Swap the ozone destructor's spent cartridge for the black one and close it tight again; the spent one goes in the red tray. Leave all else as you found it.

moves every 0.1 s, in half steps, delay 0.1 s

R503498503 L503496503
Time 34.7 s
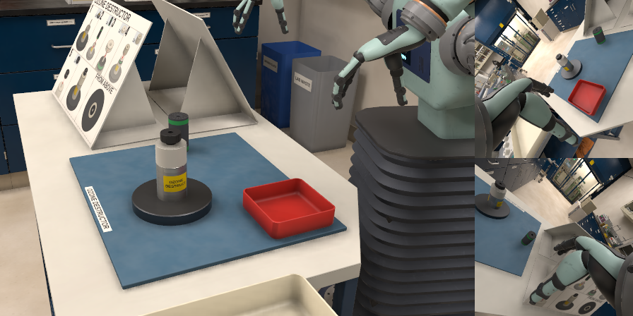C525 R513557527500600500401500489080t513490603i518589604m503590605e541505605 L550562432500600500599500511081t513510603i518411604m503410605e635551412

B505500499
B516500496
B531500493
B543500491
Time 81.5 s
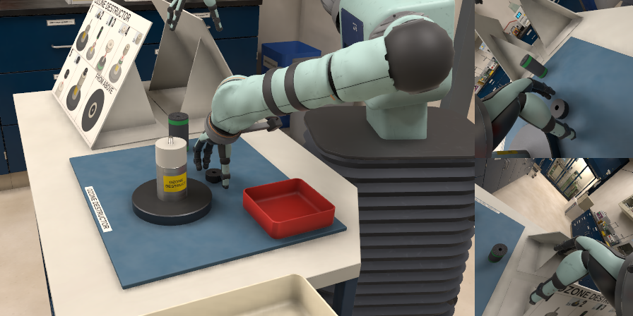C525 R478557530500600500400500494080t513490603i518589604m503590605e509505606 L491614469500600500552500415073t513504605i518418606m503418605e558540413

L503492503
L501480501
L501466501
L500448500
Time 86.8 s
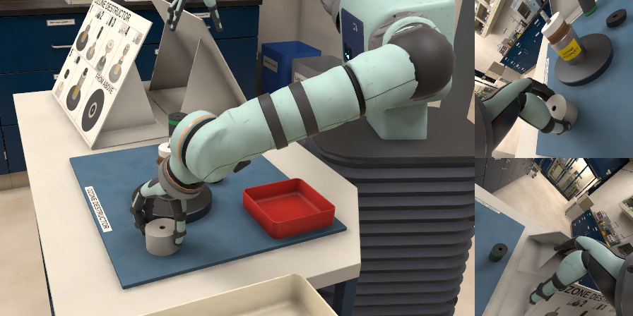C525 R478557530500600500400500494080t513490603i518589604m503590605e509505606 L473612415500600500581500442045t512491605i517433605m503434606e558542412

hold
Lt501487499i500508499m501506499
Lt500496500i500503500m500502500
Lt500501500i500499500m500499500
Lt500501500m500499500
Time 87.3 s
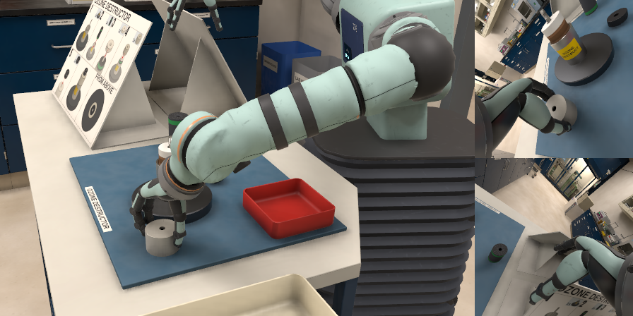C525 R478557530500600500400500494080t513490603i518589604m503590605e509505606 L473612415500600500581500441047t512493605i517433605m503434606e558542412

Lt500501500i500498500m500498500
Lt500502500i500497500m500497500
Lt500505500i500494500m500493500
Lt500507500i500492500m500490500
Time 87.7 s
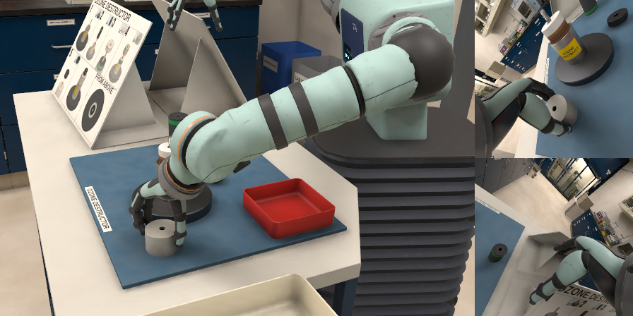C525 R478557530500600500400500494080t513490603i518589604m503590605e509505606 L473612415500600500581500441052t512495605i517430605m503431606e558542412

Lt500504500
hold
Lt501499500
hold
L503492503m501500500
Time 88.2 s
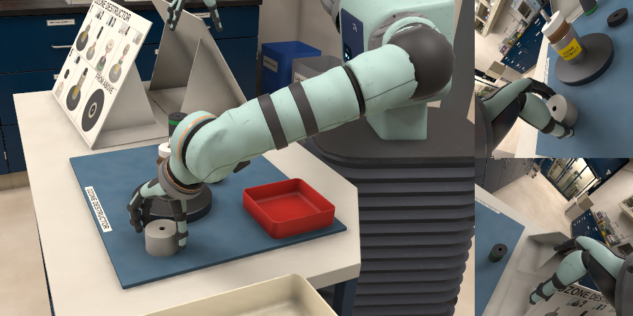C525 R478557530500600500400500494080t513490603i518589604m503590605e509505606 L473612415500600500581500441064t512499605i518423606m503422606e558542412

L503478503
L501462501
L502444504500504500500
L503426511500506500500
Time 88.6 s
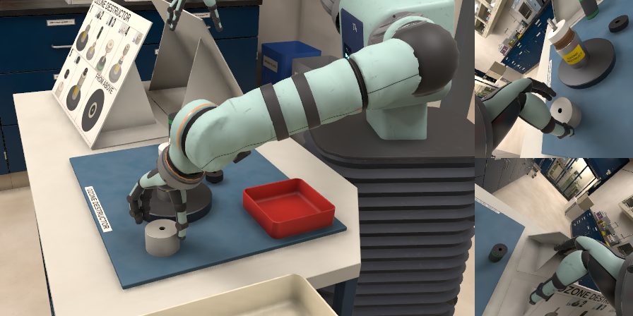C525 R478557530500600500400500494080t513490603i518589604m503590605e509505606 L473606415500600500581500441064t513499605i518423606m504422606e559540412

L503412527500508500500
L504408544500512500500
L504418562500514500500
L503432581501514499500
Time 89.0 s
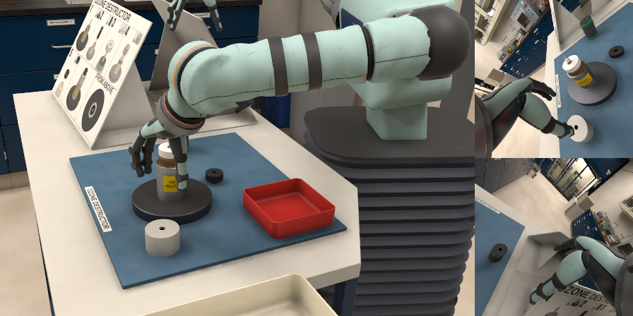C525 R478557530500600500400500494080t513490603i518589604m503590605e509505606 L474588422499600500576500435064t513499605i518423606m504422606e562535413

L504450589501514499500
L504464592500514500500
L505478579500514500500
L503488559500512500500
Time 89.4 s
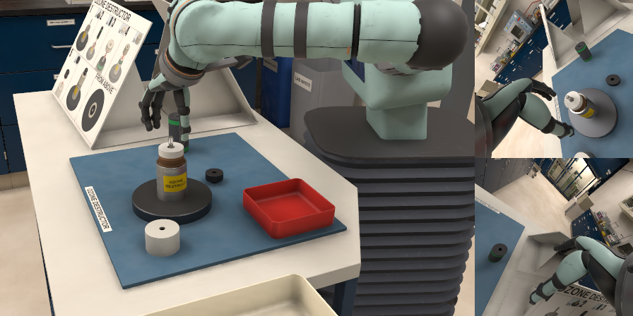C525 R478557530500600500400500494080t513490603i518589604m503590605e509505606 L474579441500600499569500427064t513499605i518423606m504422606e561533414

L503494535501508501500
hold
hold
hold
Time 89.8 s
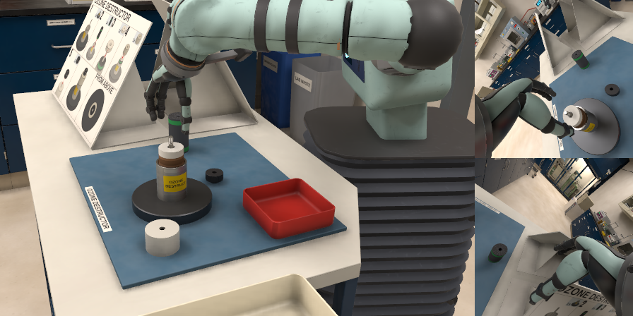C525 R478557530500600500400500494080t513490603i518589604m503590605e509505606 L474578447500600500565500424064t513499605i518423606m504422606e559533414

L501508501t500498500i500502500m500502500
L500518503t500496500i500504500m500504500
L501524501i500504500
L501526501t500496500i500504500m500505500
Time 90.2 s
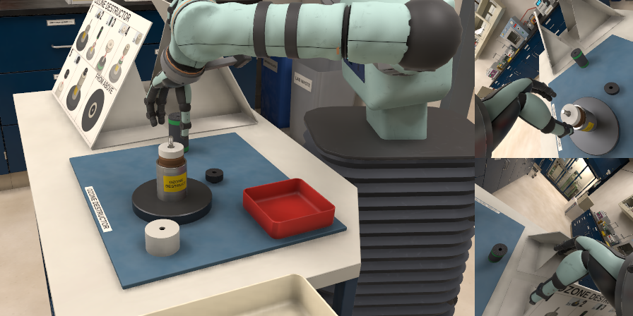C525 R478557530500600500400500494080t513490603i518589604m503590605e509505606 L474582447500600500565500424058t513496605i517426605m504425606e559534414

L501524501t500496500i500504500m500505500
L503522503t500496500i500504500m500505500
L503518503t500496500i500504500m500506500
L501514501t500496500i500505500m500506500
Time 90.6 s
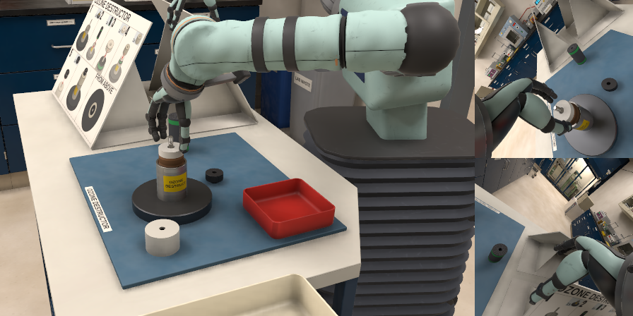C525 R478557530500600500400500494080t513490603i518589604m503590605e509505606 L474587447500600500565500424049t513492605i517430605m504430606e559535414

L501508501i500505500m500506500
L503502503t500496500i500505500m500506500
L503500503t500496500i500505500m500506500
Lt500496500i500501500m500501499
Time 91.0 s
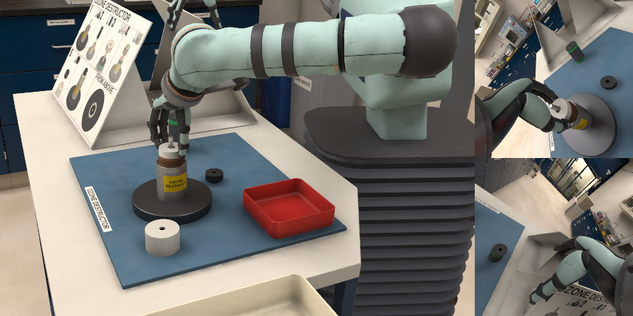C525 R478557530500600500400500494080t513490603i518589604m503590605e509505606 L474590447499600500565500424038t513488605i517436606m504437606e558535414

Lt500499500i500501500m500502499
Lt500495499i500504499m500503499
L501496501t500492499i500507499m500505499
hold
L503488503500502500500
L503472503500504500500
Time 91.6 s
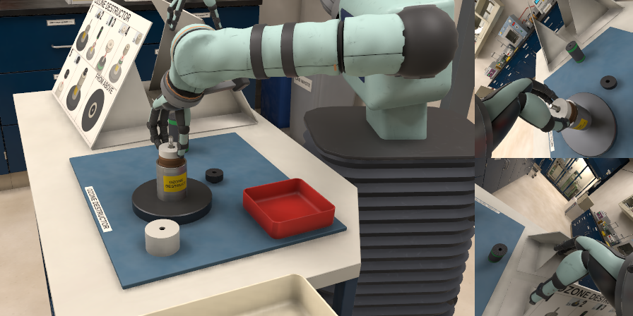C525 R478557530500600500400500494080t513490603i518589604m503590605e509505606 L474590447500600500565500424036t513487605i518437605m504438605e558535414

L502452504500506500500
L499432510499510499500i500505499
L488440532499510499500e470484513
L470472567500510500500e449496519
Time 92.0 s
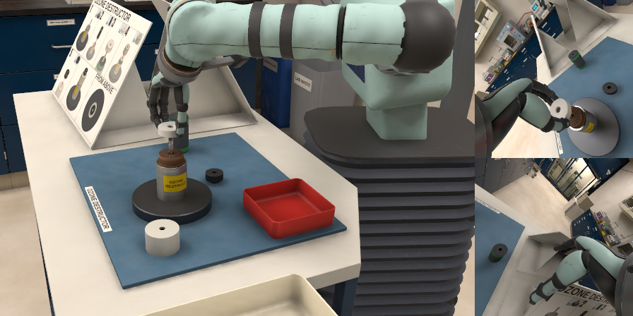C525 R478557530500600500400500494080t513490603i518589604m503590605e509505606 L473579448500600500561500421036t513487605i518438605m504439605e557534414

L460510587500510500500e433508524
L460538587500510500500e429522525
L464554583501510501500e434528526
L467566576501510501500
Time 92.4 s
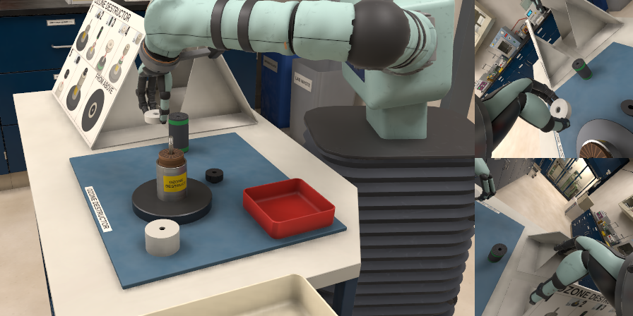C525 R478557530500600500400500494080t513490603i518589604m503590605e509505606 L464583466501600500554499416036t513487605i518438605m504439605e545535419

L474576565500510500500
L478584555499510501500
L484582542500510503500
L490572526500510503500
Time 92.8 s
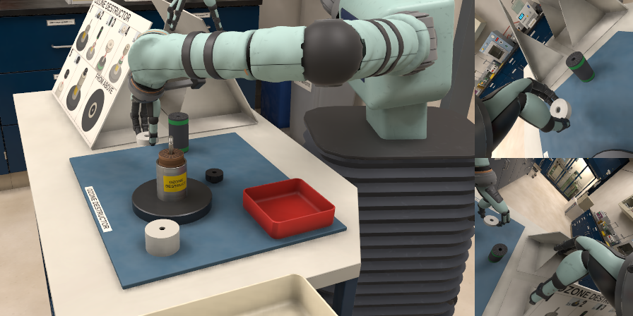C525 R478557530500600500400500494080t513490603i518589604m503590605e510505606 L458603480501600500547500411036t513487605i518438605m504439605e530545426

L498558514501510501500
L502540507500510500500
L501526501499508501500
L503516503
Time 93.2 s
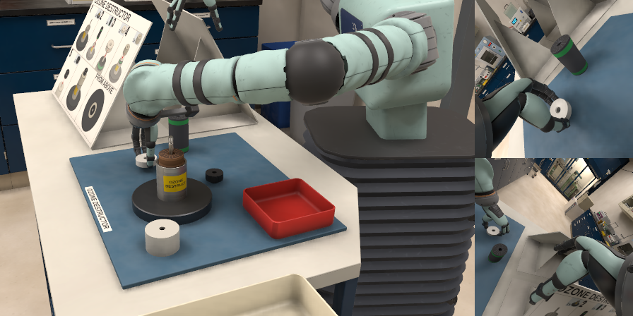C525 R478557530500600500400500494080t513490603i518589604m503590605e510505606 L457613481500600500540500408036t513487605i518438605m504439605e527551428

L503508503
hold
hold
L501496501
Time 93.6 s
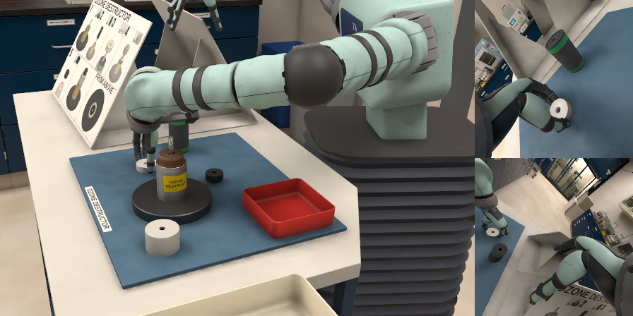C525 R478557530500600500400500494080t513490603i518589604m503590605e510505606 L457615482500600500540500408036t513487605i518438605m504439605e527552428

hold
L501496501500502500500t501496500i500502500m500502500
Lt499500500i500501500m500501500
L503496503500500500500t500501500i500499500m500499500
Lt500501500i500498500m500498500
Lt500502500i500497500m500497500
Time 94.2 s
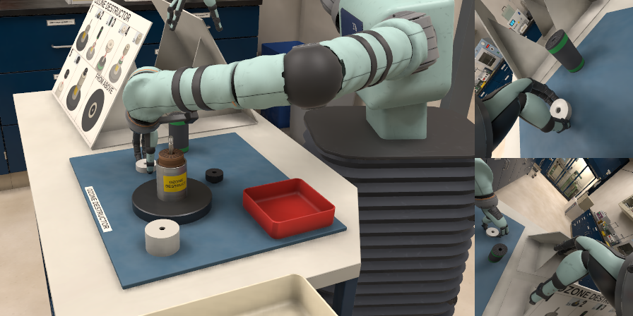C525 R478557530500600500400500494080t513490603i518589604m503590605e510505606 L457615482500600500539500408038t513489605i518437605m504438606e527552428

Lt500503500i500497500m500497500
Lt500507500i500492500m500490500
Lt500512500i500487500m500485500
Lt500509500i500488500
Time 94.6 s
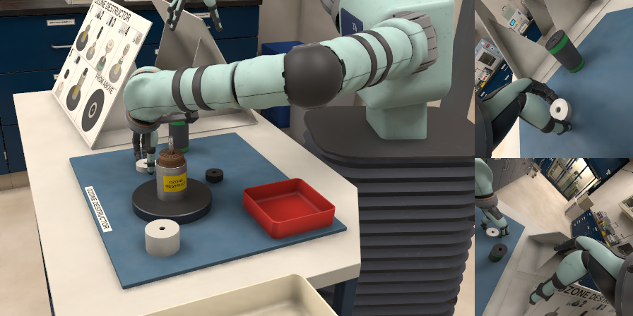C525 R478557530500600500400500494080t513490603i518589604m503590605e510505606 L457615482500600500539500408056t513496605i518428606m503427606e527552428

Lm500493499
hold
hold
L501494501
hold
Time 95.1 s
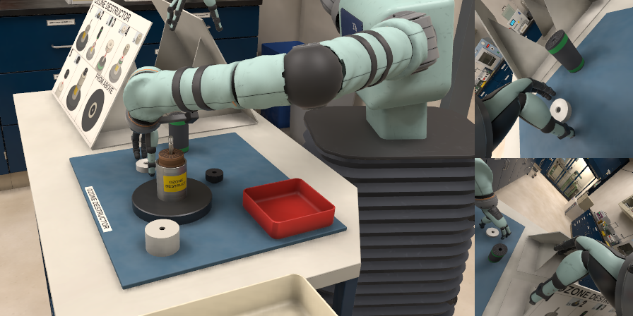C525 R478557530500600500400500494080t513490603i518589604m503590605e510505606 L457615482500600500539500408068t513501605i518421605m503420605e527552428

L503486503
L503474503
L503456500500498500500
L505436497500494500500
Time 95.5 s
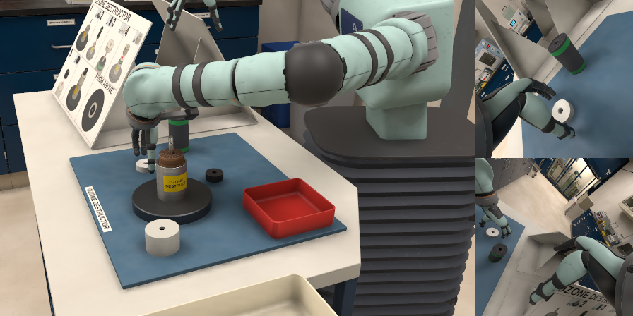C525 R478557530500600500400500494080t513490603i518589604m503590605e510505606 L457612481500600500539500408068t513501605i518421605m503420605e527550428

L510420485500490500500
L517410472500488500500
L523410459500486500500
L528416450500486500500
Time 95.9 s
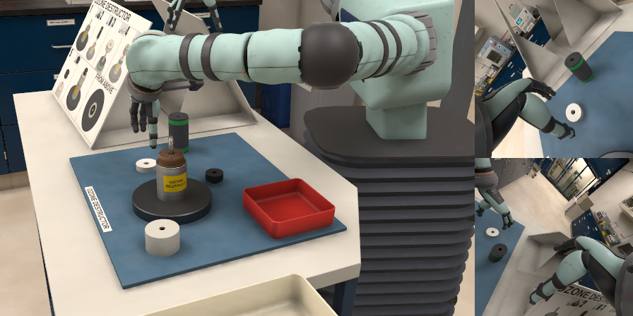C525 R478557530500600500400500494080t513490603i518589604m503590605e510505606 L459596478500600500545500411068t513501605i518421605m503420605e533542425

L532424440500486500500
L537434431500486497500
L540450425500486497500
L541468421500484500500
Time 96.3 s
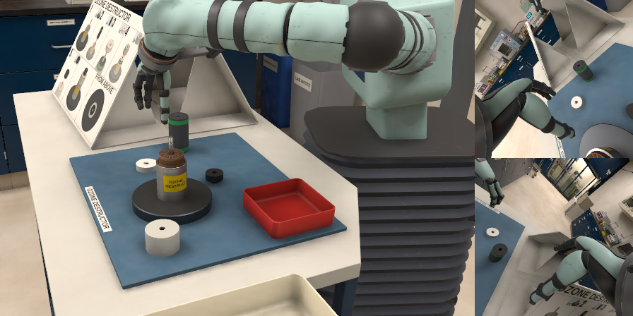C525 R478557530500600500400500494080t513490603i518589604m503590605e509505606 L466579462500600500556500417068t513501605i518420605m503420605e549534417

L537488428500484500500
L529506446499488499500
L519510466499492499500
hold
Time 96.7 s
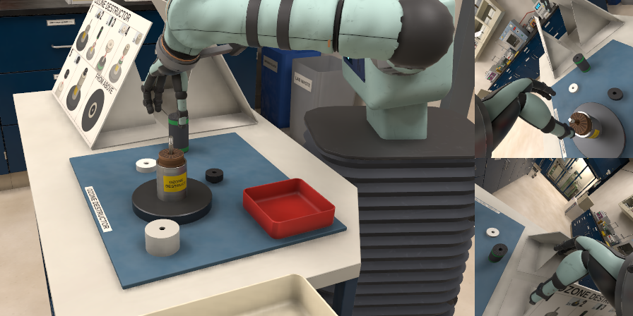C525 R478557530500600500400500494080t513490603i518589604m503590605e509505606 L473577449500600500564500423068t513501605i518420605m503420605e557533415

L503498500
hold
hold
L503516503t500497500i500504500m500505500
